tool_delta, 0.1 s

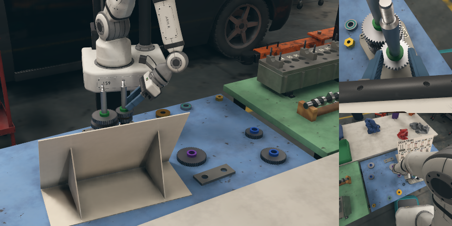R -128 761 1450, -74 67 -10, -13 0 99, 42. Base. Camera 902, 1 48 88, 100 -2 0

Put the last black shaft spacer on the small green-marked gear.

R475514475502500498500
